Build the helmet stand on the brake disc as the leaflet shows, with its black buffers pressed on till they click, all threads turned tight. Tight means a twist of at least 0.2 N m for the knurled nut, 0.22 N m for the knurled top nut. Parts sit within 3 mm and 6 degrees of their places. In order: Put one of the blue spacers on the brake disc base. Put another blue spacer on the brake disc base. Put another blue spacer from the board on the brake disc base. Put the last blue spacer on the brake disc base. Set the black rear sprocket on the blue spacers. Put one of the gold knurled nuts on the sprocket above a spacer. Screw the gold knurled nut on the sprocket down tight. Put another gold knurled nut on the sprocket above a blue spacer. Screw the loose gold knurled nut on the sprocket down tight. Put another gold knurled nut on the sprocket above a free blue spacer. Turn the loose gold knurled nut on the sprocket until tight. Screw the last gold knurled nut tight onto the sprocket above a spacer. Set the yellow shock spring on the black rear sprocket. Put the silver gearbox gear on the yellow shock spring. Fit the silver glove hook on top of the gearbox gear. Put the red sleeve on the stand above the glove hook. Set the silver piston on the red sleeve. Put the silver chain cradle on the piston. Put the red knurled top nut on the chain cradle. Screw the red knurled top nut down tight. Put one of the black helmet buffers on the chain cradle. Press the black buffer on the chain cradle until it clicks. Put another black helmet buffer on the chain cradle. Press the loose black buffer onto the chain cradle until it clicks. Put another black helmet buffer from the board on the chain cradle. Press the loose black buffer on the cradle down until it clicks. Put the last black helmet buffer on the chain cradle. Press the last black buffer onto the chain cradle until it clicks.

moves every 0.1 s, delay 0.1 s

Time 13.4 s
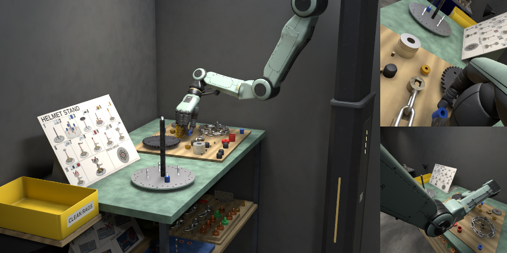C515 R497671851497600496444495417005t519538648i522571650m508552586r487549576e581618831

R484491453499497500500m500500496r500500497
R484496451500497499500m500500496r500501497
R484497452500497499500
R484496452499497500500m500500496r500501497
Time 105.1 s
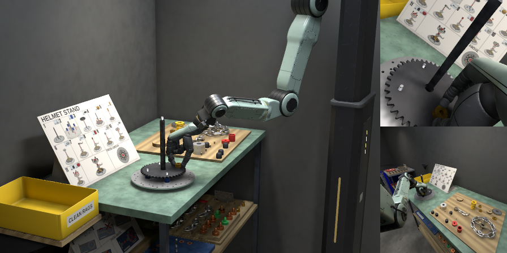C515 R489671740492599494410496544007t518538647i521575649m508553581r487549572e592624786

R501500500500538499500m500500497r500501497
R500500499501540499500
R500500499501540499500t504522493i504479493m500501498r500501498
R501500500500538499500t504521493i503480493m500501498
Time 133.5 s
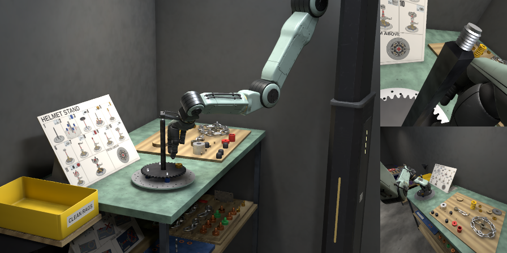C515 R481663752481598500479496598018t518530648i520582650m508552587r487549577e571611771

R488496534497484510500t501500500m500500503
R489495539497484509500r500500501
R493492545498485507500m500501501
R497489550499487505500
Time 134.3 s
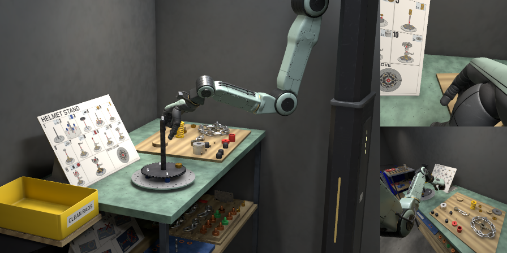C515 R477655789471594485443496582019t519530649i520583650m508552589r487548580e593626797

R511488549503494498500
R512489550502494497500
R512490550502494498500
R510491551502493498500
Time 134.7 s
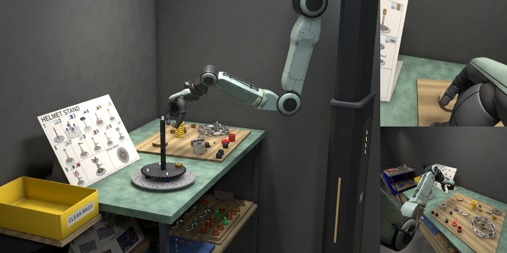C515 R482650811476596485435495576019t519530649i520583650m508552589r487548580e599627803

R509492551501492498500
R508493551500492499500
R507493551501491499500
R507491551501491499500
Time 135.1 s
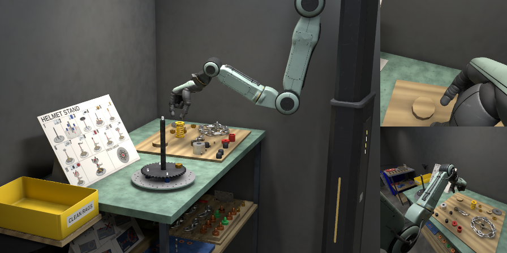C515 R486647833480596483426496567019t519530649i520583650m508552589r487548580e601628807

R507490551501491499500
R506490551502491499500
R505489551503492498500
R505488550503492498500
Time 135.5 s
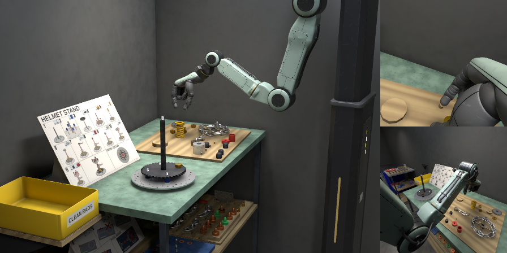C515 R489642856484597482417497556019t519530649i520583650m508552589r487548580e596626815

R506488550503492499500
R506488549503492499500
R505491541503493499500
R503494531503495499500
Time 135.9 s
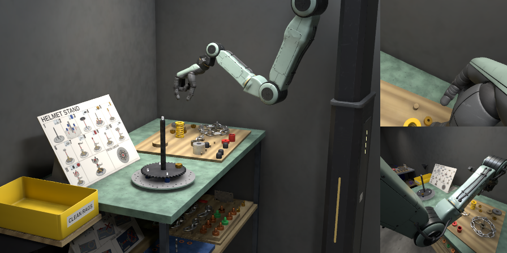C515 R492637877488598484411496545019t519530649i520583650m508552589r487548580e589622827

R502497517
R500499505
hold
hold
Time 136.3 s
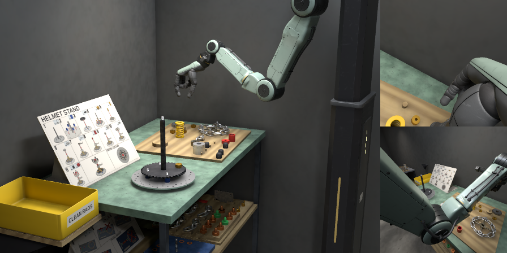C515 R493636884489598486409496542019t519530649i520583650m508552589r487548580e586620832

hold
R500503500e500503500
R500509500e500509500
R500516499e500516500
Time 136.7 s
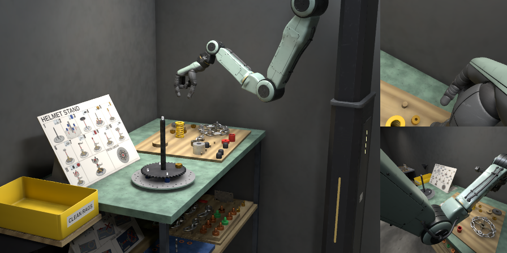C515 R493637884489598486409496542019t519530649i520583650m508552589r487548580e586620832

R500521500e500520500
R500526500e501522499
R500525500e501522499
R500522500e500521500
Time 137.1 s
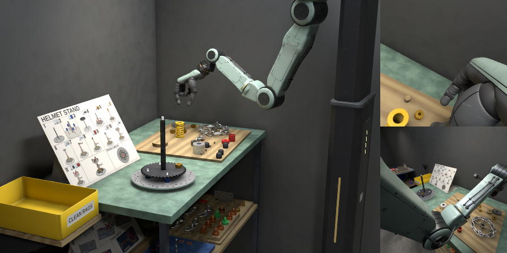C515 R493648884489598486409496542019t519530649i520583650m508552589r487548580e586629832

R500519500e500520501
R500519500e500520500
R500520500e500520500
R500520500e500520500
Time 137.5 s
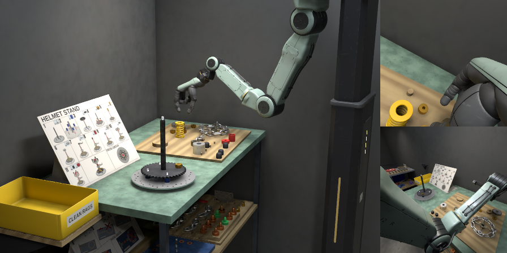C515 R493657884489598486409496542019t519530649i520583650m508552589r487548580e586638832

R500520500e500520500
R500520500e500520500
R500520500e500520500
R501519500e500520500
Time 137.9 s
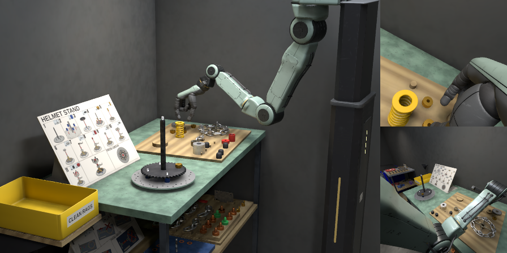C515 R493666884489598486409496542019t519530649i520583650m508552589r487548580e587647832

R500519500e500520500
R500516500e499519501
R500511500e498516502
Re498508502
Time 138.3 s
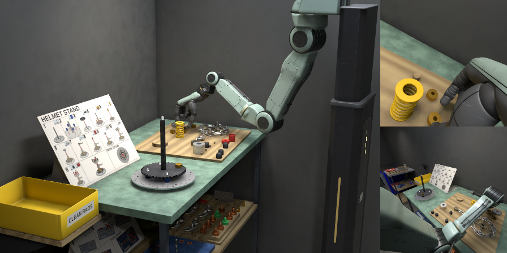C515 R493673884489598486409496542019t519530649i520583650m508552589r487548580e586655832

hold
R500500500
hold
hold
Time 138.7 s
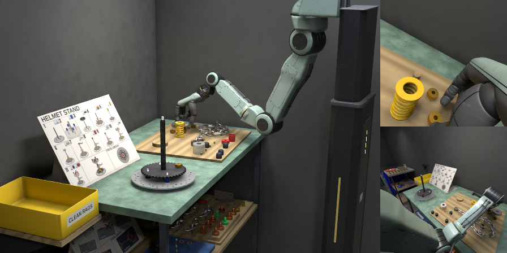C515 R493674884489598486409496542019t519530649i520583650m508552589r487548580e586657832

R500507499
R500513499t500501500i500498500
R500514499t500505500i500495500
R500511500
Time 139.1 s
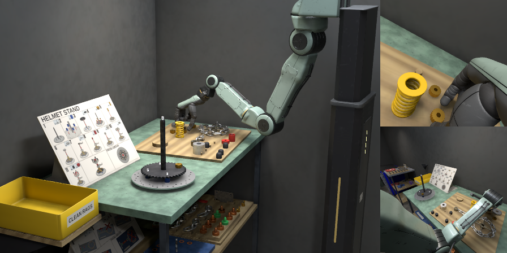C515 R493677884489598486409496542018t519530649i520582650m508552589r487548580e587658831

R500507500t500504500i501495500
Rt500504500i501495500
hold
Rt501505498i501494498m500500499r500500499
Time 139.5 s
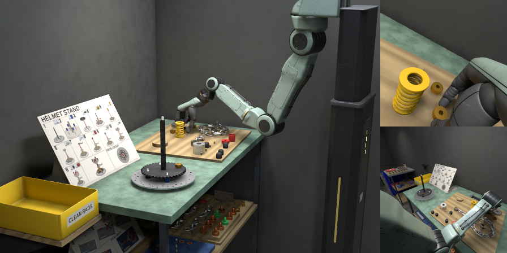C515 R493679883489598486409496542011t519535649i521577650m508552589r487548580e588658831

Rt501511497i501488496m500500496r500500496
Rt501517495i502484494
Ri502485495m500500496r500500496
Rt501514497i502488497m500500496r500500497
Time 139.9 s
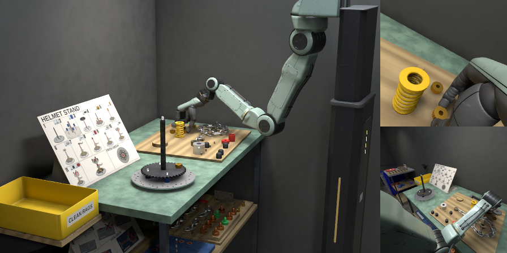C515 R493680883489598486409496542009t520535648i521574649m508553586r487548576e588658831

Rt501508498i501494499m500500496r500500497
Rt501507498i501495499m500500496r500500497
Rt500506498m500500496r500501497
Ri501493498m500500496r500501497
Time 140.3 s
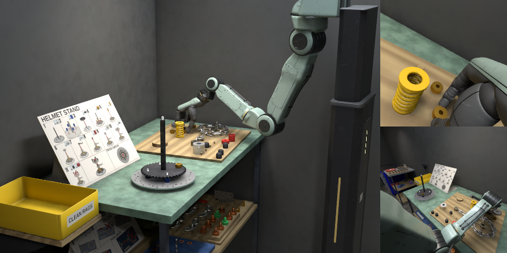C515 R493680883489598486409496542010t520536648i521576650m508553581r487548572e588658831

Rm500500497r500501497
Rm500501497r500501497
R500499500
R500489500
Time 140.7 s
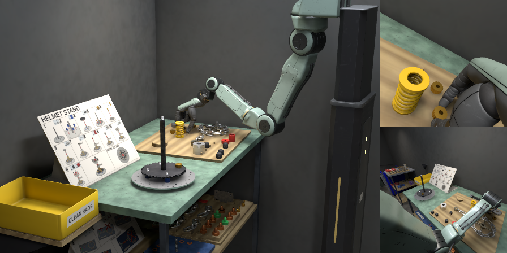C515 R493680883489598486409496542010t520535648i521576650m508553577r487550568e588658831

R500474499500499500500r499502499
R499461493500495500500
R499454485499491500500t501508498
R497457476499486501500t501510498i501491498
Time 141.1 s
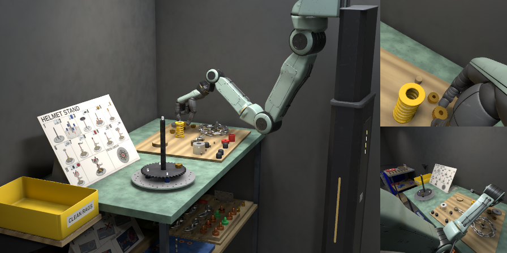C515 R492667881489598486408496538010t520535648i521575650m508554576r486552567e585657833

R495466468499483501500t501512497i501489497
R494475460499481500500t501513497i502487496
R492482454499481500500t501514496i502485495
R491489450499482500500t501516496i503484495
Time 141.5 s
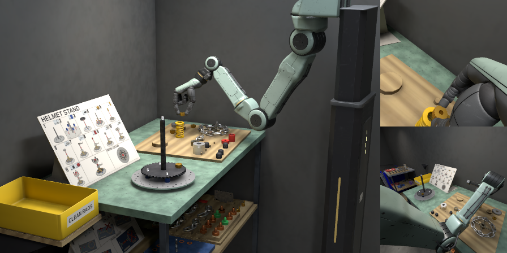C515 R490653866492598483401495514009t520536648i521575650m508554576r486552567e579653836

R490494447499483500500
R489497446500484500500
R489500446500484500500
R489502446500485500500
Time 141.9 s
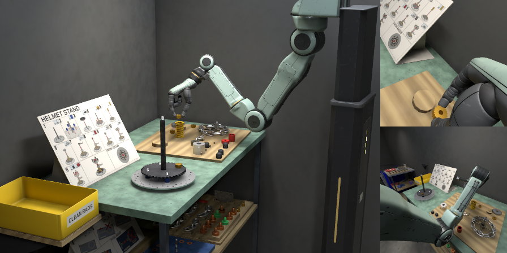C515 R486651843497598482401495489009t520536648i522575650m508554576r486552567e574653830

R489504447500485500500
R489505447500485500500
R489504447500485500500
R489504446501484501500
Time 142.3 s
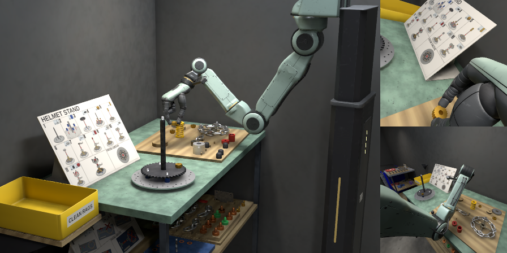C515 R482653820502598483406496466009t520536648i522575650m508554576r486552567e570653823

R489505447501483501500
R490505447500482500500
R490505447500482500500
R490505447500483501500
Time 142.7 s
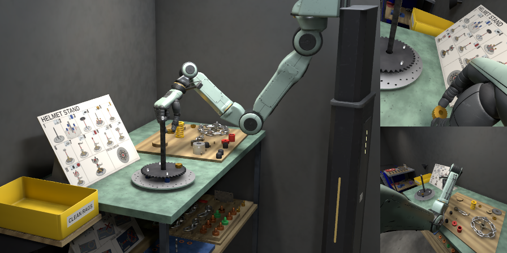C515 R477655796506599485418496443009t520536648i522575650m508554576r486552567e565651815

R490506447500483500500
R491506447499482500500
R491507447499482500500
R491509448499483499500
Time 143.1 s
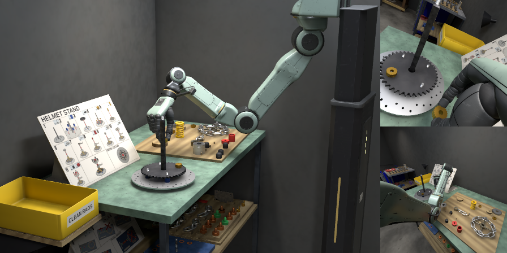C515 R473658773510599488437497423009t520536648i522575650m508554576r486552567e558647806

R492511449498483499500
R493514458498486500500
R495517470499491500500
R498513484499495500500
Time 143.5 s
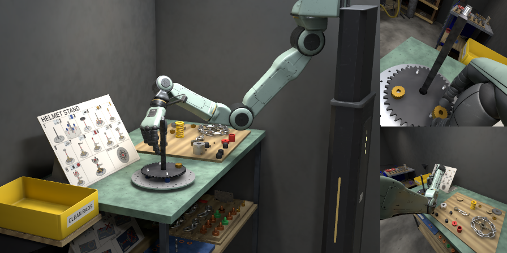C515 R470663753514598490456497410009t520536648i522575650m508554576r486552567e551641798

hold
Rt502515496i502486496
Rt501509498i500491498m500500499
Rt501506498i500494498
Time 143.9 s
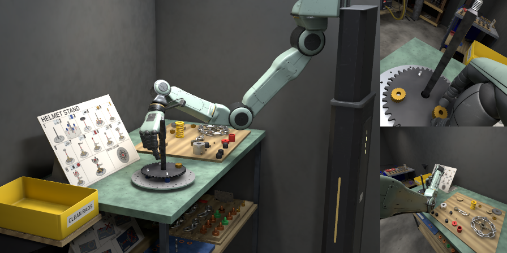C515 R470666750514598489459496409009t520536648i522575650m508554576r486552567e550640796

hold
R500502500i501493498
R500505501t501510498i501491498
R500508501
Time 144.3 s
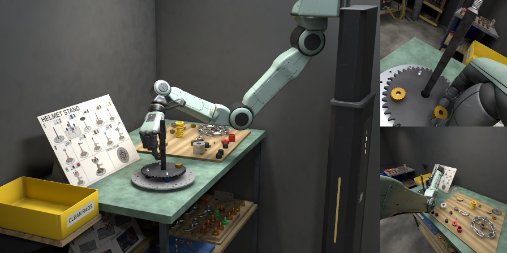C515 R470666750514598489459496409010t520536648i521576650m508554575r486552567e550641796

R500510501i502490498
R500508501500506500500t501510498i502489497
R500504501500520500500
R501500501500532500500
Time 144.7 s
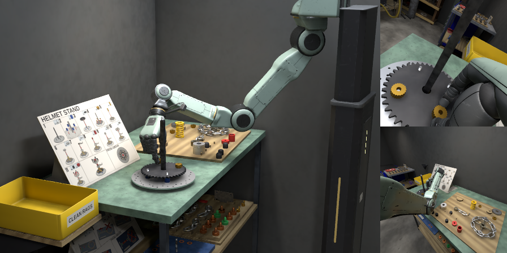C515 R470670751514598488452496412010t521536649i521575650m508554575r486552567e552642796

R502500502500537500500t500512497i501489497
R501500502500538501500t500514496i501487496m500500501
R501501501501538501500t501515496i502485496
R502500501501538500500t501517495i503484495
